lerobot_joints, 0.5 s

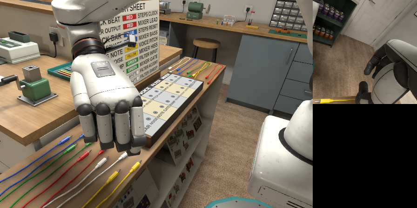R joints -25 33 88 -105 -113 80, 433 327 120, -18 11 -98, -86 47 21, 8, tips 24 46 155, 25 88 156, 9 62 105, -14 57 94, -30 56 85. Torso joints 459. Base. Camera 234 579 421, 40 -76 -51, -87 -50 6
{"j1.pos": -25.0, "j2.pos": 33.0, "j3.pos": 87.8, "j4.pos": -105.1, "j5.pos": -112.8, "j6.pos": 80.2, "grip.pos": 6, "thumb_x.pos": 24.2, "thumb_y.pos": 45.8, "thumb_z.pos": 154.7, "index_x.pos": 25.2, "index_y.pos": 87.8, "index_z.pos": 156.3, "middle_x.pos": 8.9, "middle_y.pos": 61.9, "middle_z.pos": 105.3, "ring_x.pos": -14.0, "ring_y.pos": 57.1, "ring_z.pos": 93.7, "little_x.pos": -30.3, "little_y.pos": 55.7, "little_z.pos": 84.6, "t1.pos": 459.1, "forward.pos": 0.0, "left.pos": 0.0, "turn_left.pos": 0.0}

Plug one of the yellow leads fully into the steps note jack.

{"j1.pos": -32.8, "j2.pos": 41.0, "j3.pos": 75.3, "j4.pos": -112.8, "j5.pos": -125.4, "j6.pos": 89.7, "grip.pos": 5, "thumb_x.pos": 24.3, "thumb_y.pos": 45.7, "thumb_z.pos": 154.7, "index_x.pos": 25.1, "index_y.pos": 87.6, "index_z.pos": 156.3, "middle_x.pos": 8.8, "middle_y.pos": 61.3, "middle_z.pos": 104.8, "ring_x.pos": -14.2, "ring_y.pos": 57.3, "ring_z.pos": 94.0, "little_x.pos": -29.5, "little_y.pos": 55.7, "little_z.pos": 84.5, "t1.pos": 459.1, "forward.pos": 0.0, "left.pos": 0.0, "turn_left.pos": 0.0}
